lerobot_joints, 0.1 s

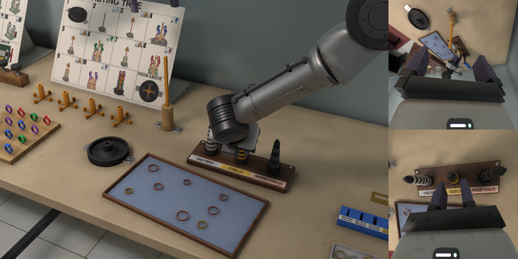R joints -13 47 -81 96 -54 -59 -61, 94 -269 90, 63 -2 -78, -3 -100 0, 30. L joints 23 20 -62 118 46 -102 117, 279 13 319, -20 -18 -96, 67 -74 0, 94. Torso joints 728. Base. Camera -669 -430 670, 77 27 -57, 34 -94 0
{"right_j1.pos": -12.6, "right_j2.pos": 47.2, "right_j3.pos": -80.7, "right_j4.pos": 96.4, "right_j5.pos": -54.5, "right_j6.pos": -59.1, "right_j7.pos": -60.9, "right_grip.pos": 32, "left_j1.pos": 23.0, "left_j2.pos": 20.5, "left_j3.pos": -62.4, "left_j4.pos": 118.0, "left_j5.pos": 46.1, "left_j6.pos": -101.6, "left_j7.pos": 116.9, "left_grip.pos": 100, "t1.pos": 727.7, "forward.pos": 0.0, "left.pos": 0.0, "turn_left.pos": 0.0}

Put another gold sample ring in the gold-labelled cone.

{"right_j1.pos": -17.1, "right_j2.pos": 45.4, "right_j3.pos": -81.8, "right_j4.pos": 93.4, "right_j5.pos": -60.2, "right_j6.pos": -61.7, "right_j7.pos": -56.7, "right_grip.pos": 29, "left_j1.pos": 23.0, "left_j2.pos": 20.5, "left_j3.pos": -62.4, "left_j4.pos": 118.1, "left_j5.pos": 46.1, "left_j6.pos": -101.7, "left_j7.pos": 116.9, "left_grip.pos": 100, "t1.pos": 727.7, "forward.pos": 0.0, "left.pos": 0.1, "turn_left.pos": 0.0}
